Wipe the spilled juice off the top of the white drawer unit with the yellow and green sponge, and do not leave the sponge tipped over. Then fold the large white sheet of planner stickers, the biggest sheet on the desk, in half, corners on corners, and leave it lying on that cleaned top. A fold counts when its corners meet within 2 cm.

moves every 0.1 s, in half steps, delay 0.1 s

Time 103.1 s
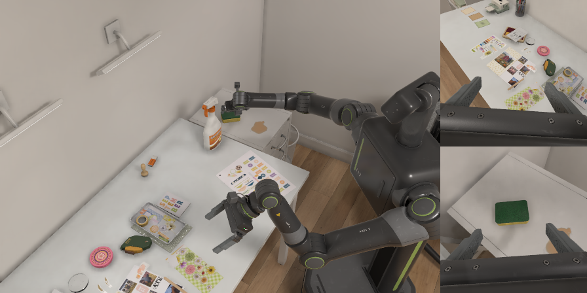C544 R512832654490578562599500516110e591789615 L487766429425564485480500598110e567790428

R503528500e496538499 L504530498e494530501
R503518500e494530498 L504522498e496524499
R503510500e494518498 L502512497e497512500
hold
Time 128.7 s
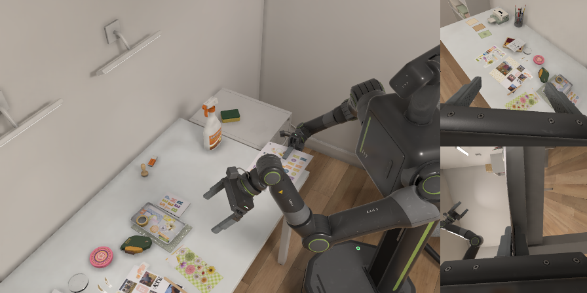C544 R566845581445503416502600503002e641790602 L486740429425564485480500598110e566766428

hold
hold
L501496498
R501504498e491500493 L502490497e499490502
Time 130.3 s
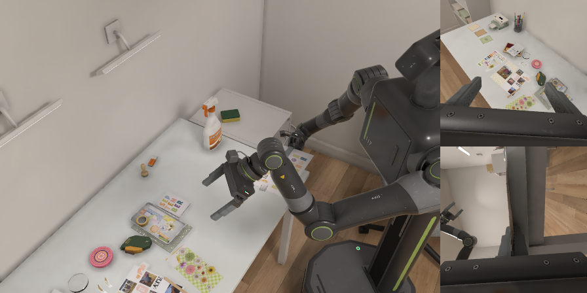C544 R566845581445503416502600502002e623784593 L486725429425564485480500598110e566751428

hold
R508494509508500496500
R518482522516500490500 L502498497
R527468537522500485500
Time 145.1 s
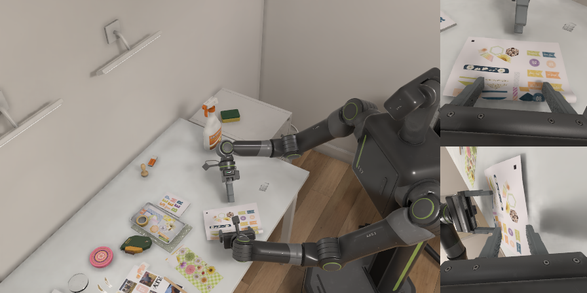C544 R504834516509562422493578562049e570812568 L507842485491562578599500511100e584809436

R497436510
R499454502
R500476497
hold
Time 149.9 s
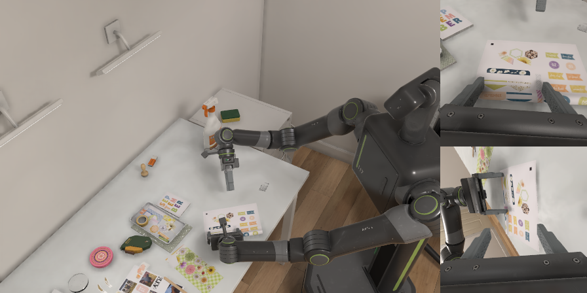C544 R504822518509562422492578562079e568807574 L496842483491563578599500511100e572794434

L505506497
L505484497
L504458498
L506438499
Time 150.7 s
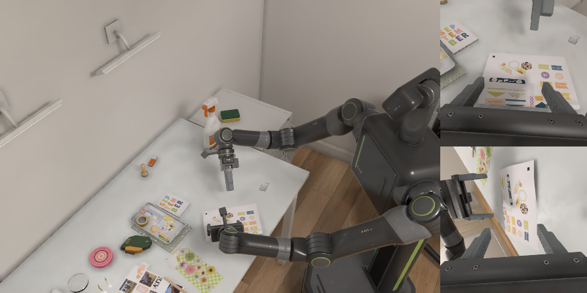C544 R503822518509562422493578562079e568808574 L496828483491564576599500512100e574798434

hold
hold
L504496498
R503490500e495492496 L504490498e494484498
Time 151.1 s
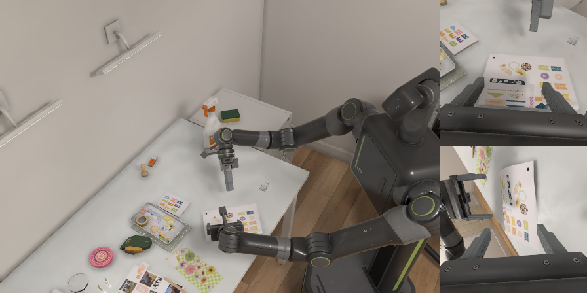C544 R503823518509562422493578562079e568808574 L496828483491564576599500512100e574797434

R501476498e495478496 L504478498e494470498
R501462498e495462496 L504462498e494456498
R504450498e495454496 L504450498e494448498
R504442498e494452498 L504442498e493446499
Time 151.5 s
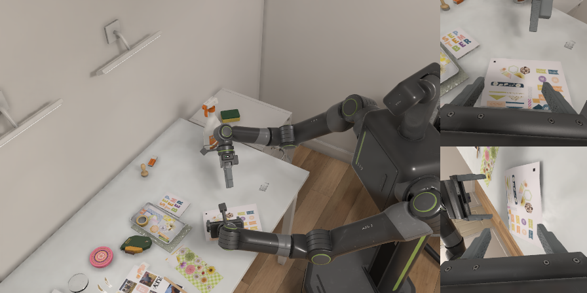C544 R503816518509562422493578562079e568803574 L496822483491564576599500512100e574793434

R503448500e494454498 L504446498e493448499
R501454498e495456496 L503454500e493450499
R501460498e497458495 L503460500e494450498
R503458500e497458495 L504458498e494450498
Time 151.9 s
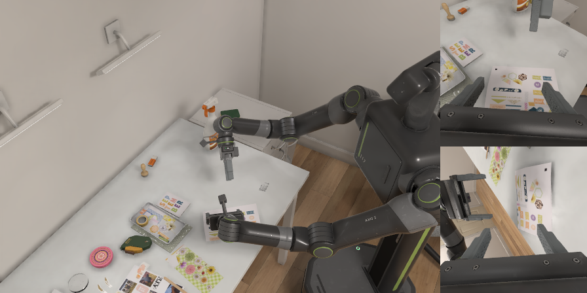C544 R503805518509562422493578562079e568793575 L496811483491564576599500512100e574783434

R504456498e495456496 L504456498e494450498
R504458498e497458495 L504458498e494450498
R504468498e498460493 L504466498e493450499
R501482498e498474493 L504482498e494464498
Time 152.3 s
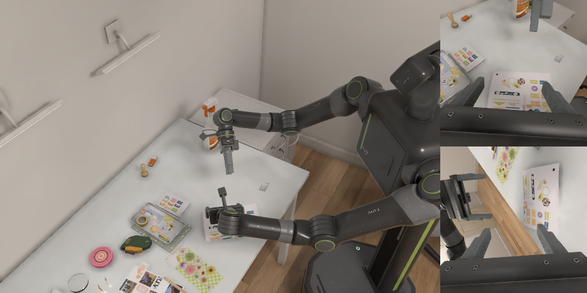C544 R503796518509562422493578562079e568784575 L496802483491564576599500512100e574774434

hold
hold
L503496500
hold
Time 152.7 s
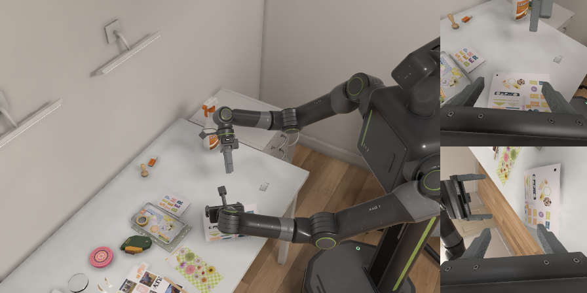C544 R503796518509562422493578562079e568781574 L496801483491564576599500512100e574770434

hold
R506504489 L506496487
R506516477 L508492468
R505528458 L511488442
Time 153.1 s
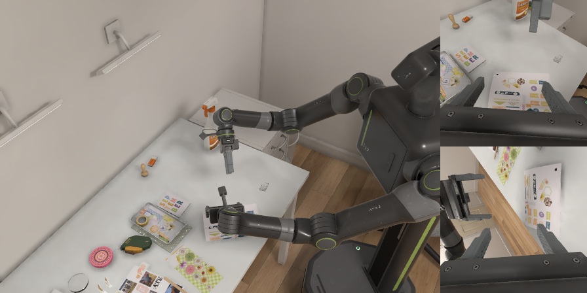C544 R503797517509562422493578562079e568781574 L496801481491564576599500512100e574771433

R506536444 L511484419
R509542438500502500500 L511482409
R509544438 L512484408
R509542441 L513486423
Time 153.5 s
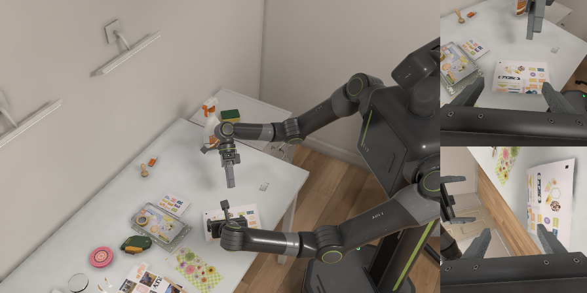C544 R504805505509562422493579561079e570786564 L498798464491564576599500512100e576773423

R508542442 L511488445
R508542442 L507492469
R508544442 L504496488
R508544442
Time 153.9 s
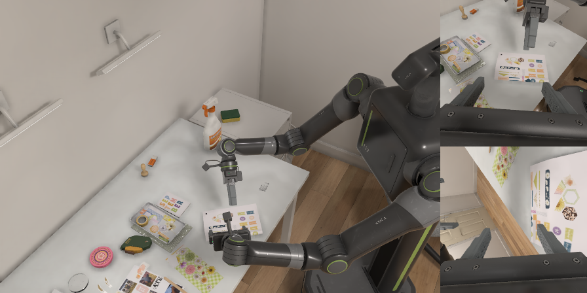C544 R505815492509562422493579561079e572790553 L499796453491564576599500512100e577773415

R506544444 L503498500
R507542457
R504540473
R503536487
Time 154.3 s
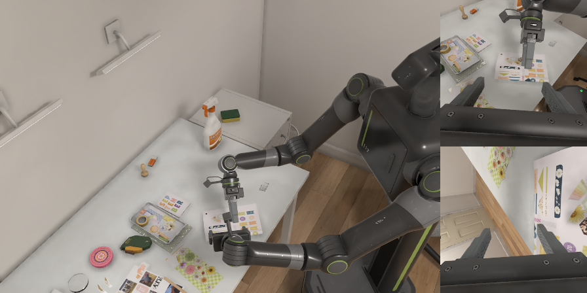C544 R506826481509562422493579561079e573792543 L499796453491564576599500512100e577773415

R504532495
R503522500
R503508500
hold
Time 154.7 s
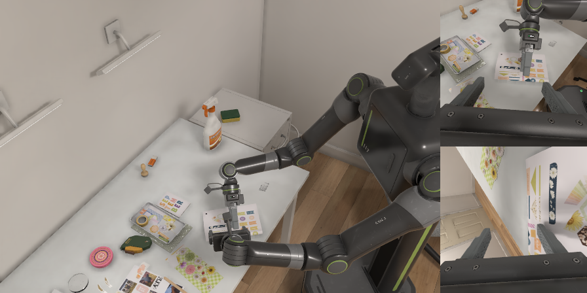C544 R507832480509562422493579561079e573792541 L499796453491564576599500512100e577773415

hold
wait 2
R504496501 L503498502
R506496502
hold
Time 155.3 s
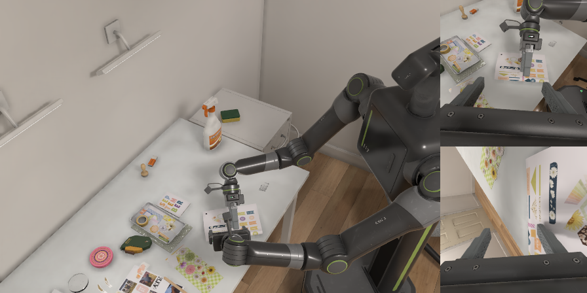C544 R507832480508562422493579562079e574792541 L499796453491564576599500512100e577773415

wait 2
R500498500
R498500499498500499500
R498502499
R500504500
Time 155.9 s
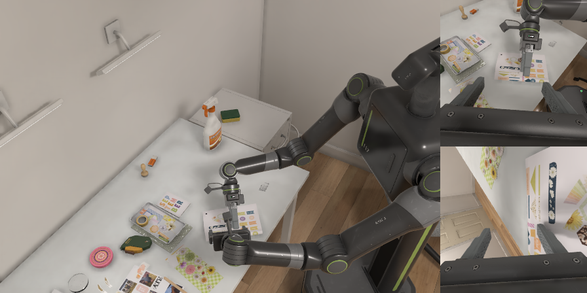C544 R507832480509561422494579561079e573792541 L499796453491564576599500512100e577773415

hold
hold
R503500500
hold
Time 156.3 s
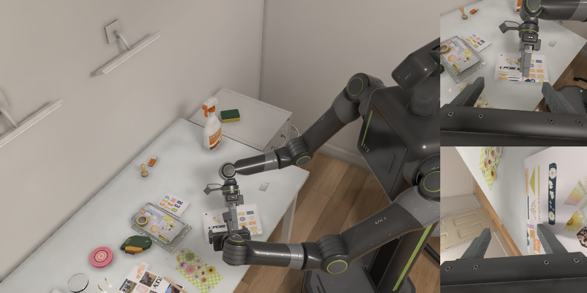C544 R506833480509561421494579561079e573792541 L499796453491564576599500512100e577773415

R507500508499502502500
R517500524499506502500
R528502542500510500500
R535500556500514500500
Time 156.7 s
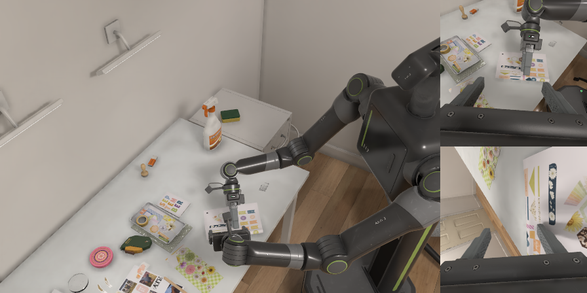C544 R508833482507561421495579561079e576794543 L499796453491564576599500512100e577773415

R539500564500516500500
R539502567500516500500
R539502564500516500500
R539502564500516500500
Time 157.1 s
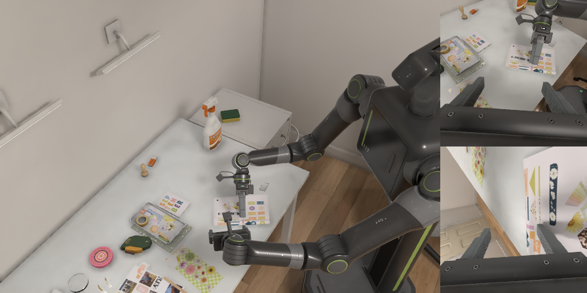C544 R515834496498561421502579561079e589800555 L499796453491564576599500512100e577773415

R540502565498514499500
R540502565498516499500
R539502567500516500500
R539502567500516500500
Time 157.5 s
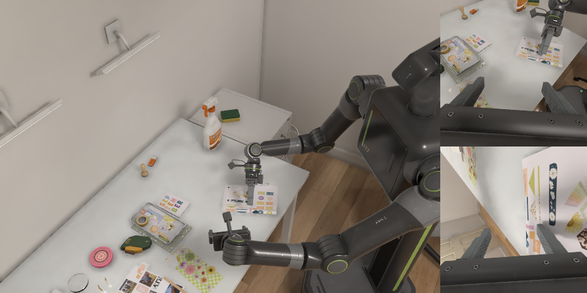C544 R524834510488561422509579560079e602801568 L499796453491564576599500512100e577772415

R540504565500516500500
R540504565500516500500
R539504567500516500500
R539504567501516498500
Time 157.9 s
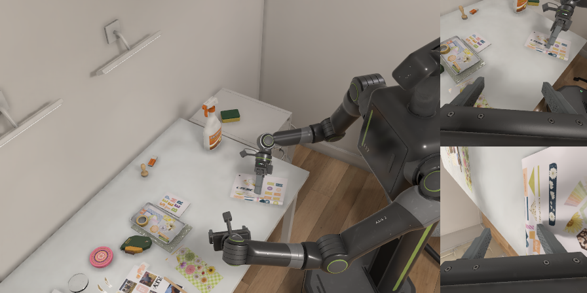C544 R532834525479561424516579559078e616798581 L499796453491564576599500512100e577772415

R540504568501518498500
R540504568500518500500
R540504568500516500500
R540504568500516500500
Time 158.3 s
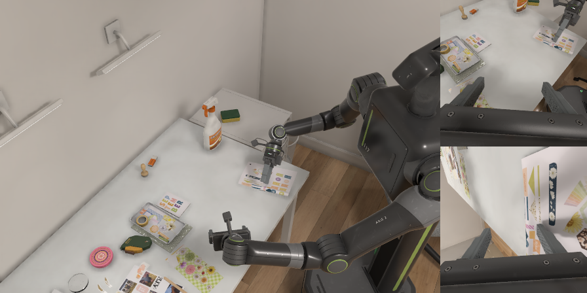C544 R540834540469561427524579556078e629791595 L499796454491564576599500512100e577772415

R539504567500518500500
R539504567500518500500
R535504561501514498500
R528504551503512500500
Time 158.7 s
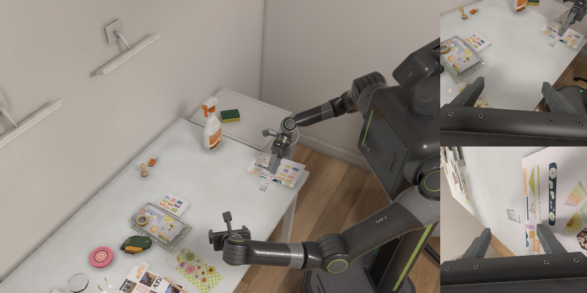C544 R549834554461561431531580552078e640780606 L499796454491564576599500512100e576772415

R519504533502508501500
R509504515500504500500
hold
hold
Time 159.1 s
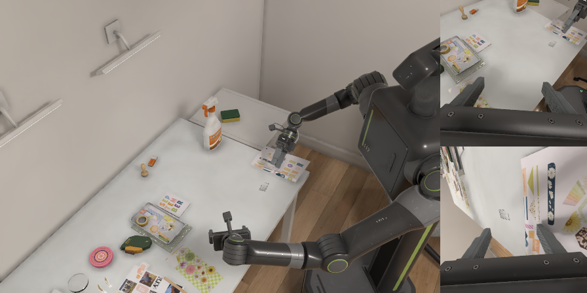C544 R553834561457561433534579551078e644774610 L499796454491564576599500512100e576772415

R502484501
R505466507
R515456522496500505500
R532456543491500508500
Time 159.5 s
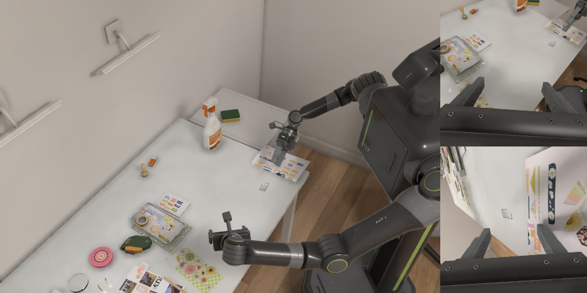C544 R553831562457561434534579551079e644770613 L499796454491564576599500512100e576772415

R545472562485500509500
R551492574484500510500
R550498578484500513500
R550498578483502515500
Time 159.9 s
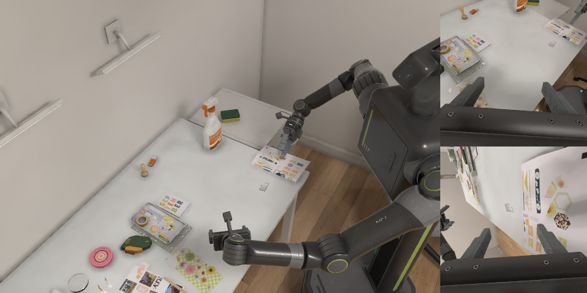C544 R562825575454552428530585543079e648755621 L499796454491564576599500512100e577772415

R551502577482502513500
R549508573483500512497
R536528551483500512500
R520548529483500512492
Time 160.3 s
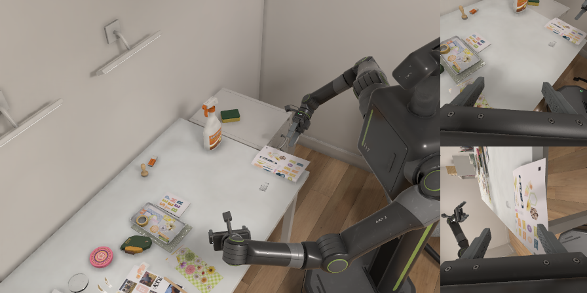C544 R573826592449538423521593532079e651753620 L499796454491564576599500512100e576772415

R508562509484500510500
R502564497487500507490
R499554492489500507500
R499540492493500505500
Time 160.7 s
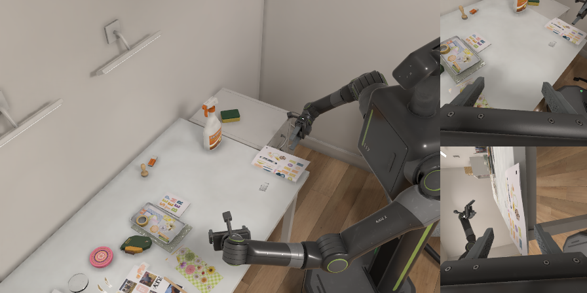C544 R575838596446524419513597520069e646772611 L499796454491564576599500512100e576772415

R501522496
hold
R501498498500500500500
R501498498
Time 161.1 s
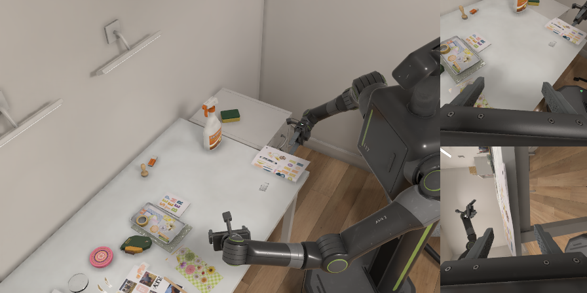C544 R575844595445520419511598516069e641778606 L499796454491564576599500512100e576772415

hold
R501498496500500500494
R492500484
R485500470501500498486
R478500460
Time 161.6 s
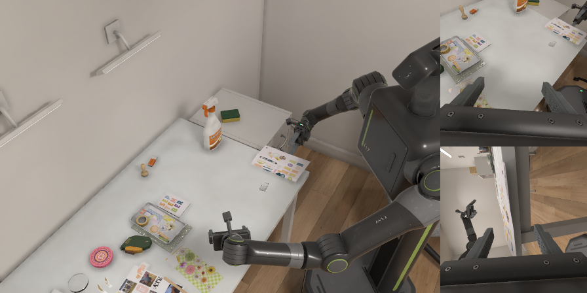C544 R574844594445520419511598516069e641779606 L499796454491564576599500512100e576772415

R477500458503498500480
R477500461
R482500468
R491500483
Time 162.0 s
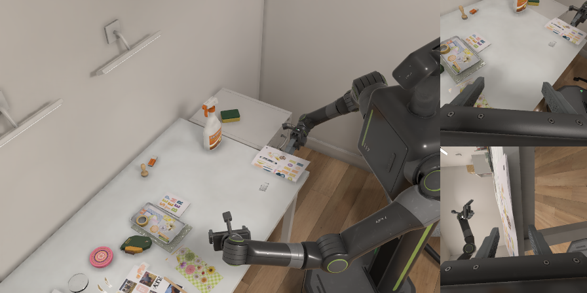C544 R569844586446521418511598518049e642780605 L499796454491564576599500512100e576772415

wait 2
R501498498500500500460
R501498498500500500460
R501498498500500500460
hold
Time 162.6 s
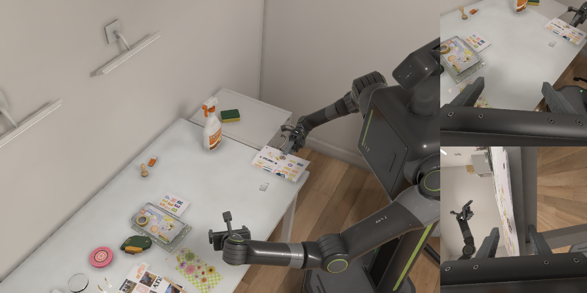C544 R567845583446521418512598518049e642781604 L499796454491564576599500512100e576772415

R503498500500500500460
R503498500500500500471
hold
hold
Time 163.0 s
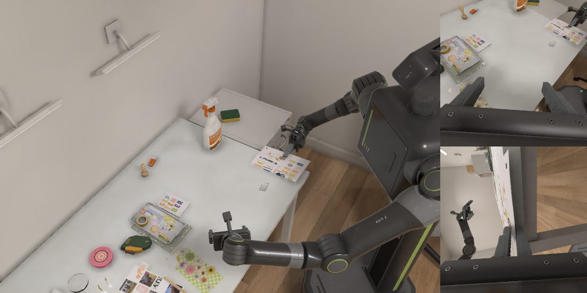C544 R567845584446521418512598517004e642781604 L499796454491564576599500512100e576772415

hold
hold
R501492498507500495500
R500480497515500491500
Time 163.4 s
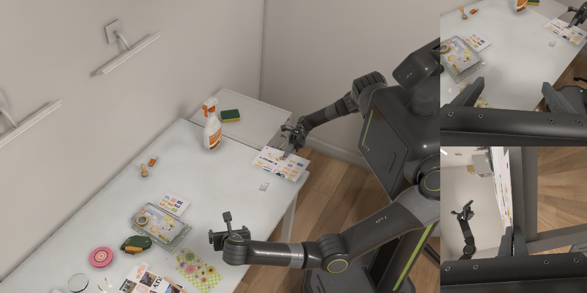C544 R567844583446521418512598518002e642781604 L499796454491564576599500512100e576772415

R501466496523500487500
R501456496527500483500
R500450497528502481500
R497450500529504480500
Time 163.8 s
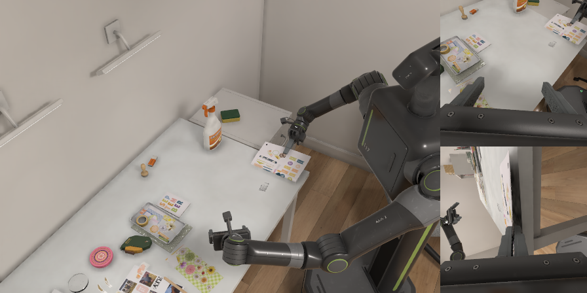C544 R567837583450542424523591534002e649769612 L499796454491564576599500512100e576772415

R490454510526508480500
R482460519523514480500
R478466528521520481500
R475472534521524481500
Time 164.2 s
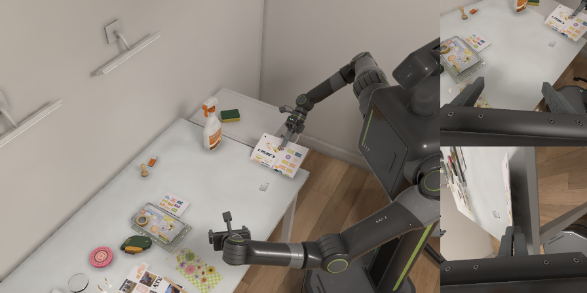C544 R564827586453563438540578549002e648749623 L499796454491564576599500512100e576772415

R474474536519526482500
R473472537518528481500
R474472538518528481500
R476472537518526481500
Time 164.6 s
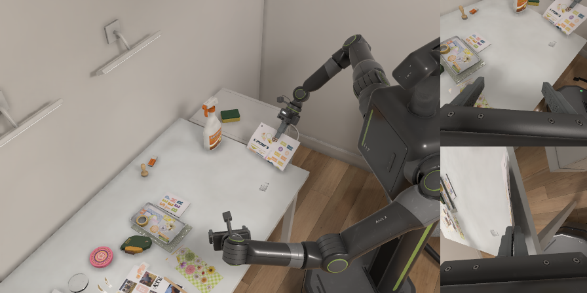C544 R557822594453578458561563549002e638732629 L499796454491564576599500512100e576772415

R477474538517528482500
R479476545515530484500
R486486553510534487500
R491498559505536491500
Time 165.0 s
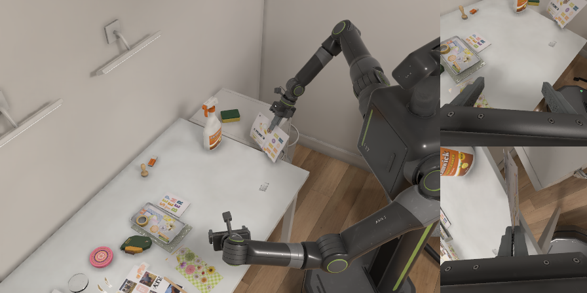C544 R552817604457587477577549541002e625717631 L499796454491564576599500512100e577772415

R496504563501538496500
R499506566501538498500
R502508565501538498500
R500508564500538497500
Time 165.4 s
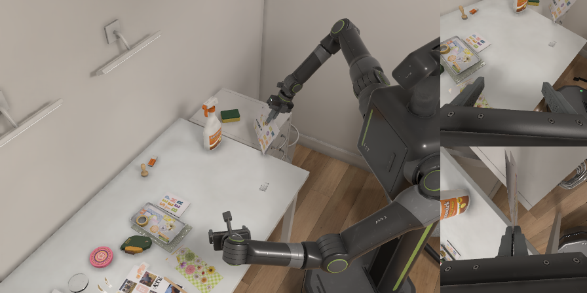C544 R551819618456589490587546518002e624715631 L499796454491564576599500512100e577772415

R499508563500536497500
R499510563501536498500
R500508564501538498500
R500508564501538498500
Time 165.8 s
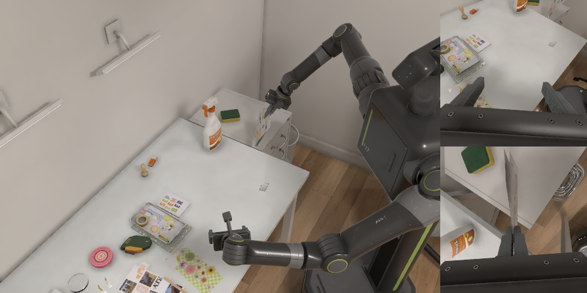C544 R550822632456590503590544492002e627720631 L499796454491564576599500512100e577772415

R501508562501536498500
R501508562500536497500
R501508562500536497500
R501512560501536498500
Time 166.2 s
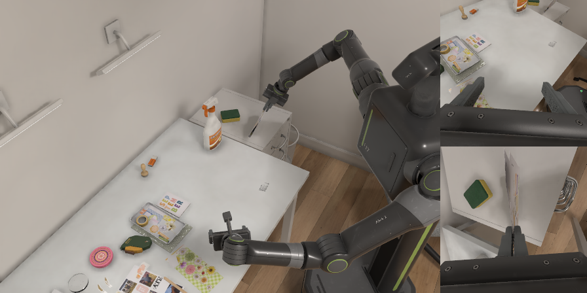C544 R549824647461591514585542467002e628727630 L499796454491564576599500512100e577772415

R507522546505530504500
R511532532507522508500
R514540514508512509500
R516544500507506511500
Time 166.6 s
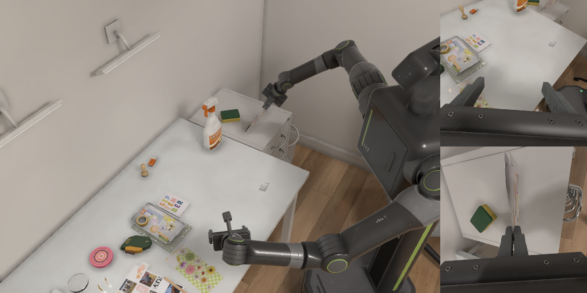C544 R550830656462589524575545452002e630738629 L499796454491564576599500512100e577772415

R518544494508502512500
R519544489508500512500
R517546488507500513500
R516544487507500513500
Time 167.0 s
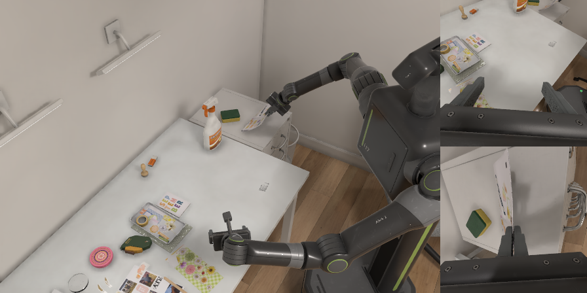C544 R554841655455584530570554454002e636750625 L499796453491564576599500512100e577772415

R514540488507500511500
R513532490507500508500
R509518495503500505500
hold
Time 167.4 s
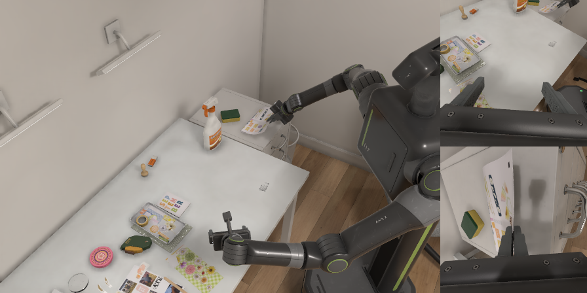C544 R556850653449579534566561457002e641761619 L499796454491564576599500512100e577772415

hold
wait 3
R502496497
hold
R502498497
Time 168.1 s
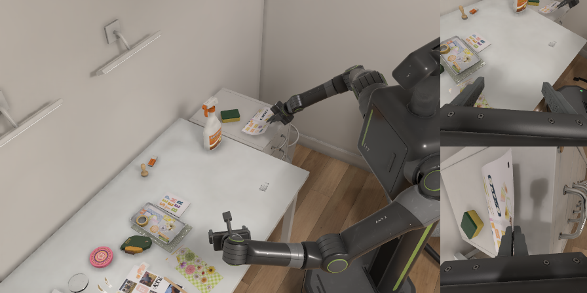C544 R556850653448579534566562457002e641761619 L499796454491564576599500512100e576772415

hold
hold
R501496498500500500528
hold
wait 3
